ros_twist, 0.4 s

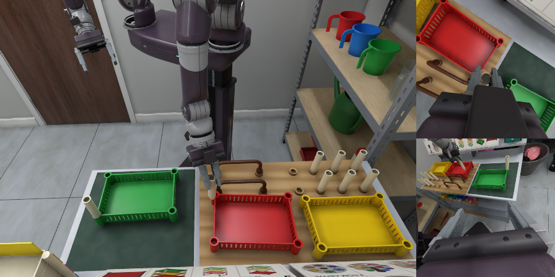R 282 -205 325, 41 70 -59, 82 -56 -10, 94. L 433 356 174, 29 38 -88, 80 -60 0, 23. Base. Camera 813 590 803, -59 -38 -71, -52 86 -3

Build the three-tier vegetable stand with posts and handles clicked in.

right_twist: {linear: {x: 0.000, y: -0.001, z: 0.000}, angular: {x: 0.00, y: 0.00, z: 0.00}}
right_gripper: {position: 0.094}
left_twist: {linear: {x: 0.157, y: -0.162, z: -0.011}, angular: {x: -0.01, y: 0.01, z: -0.47}}
left_gripper: {position: 0.000}
cmd_vel: {linear: {x: 0.000, y: 0.000}, angular: {z: 0.000}}
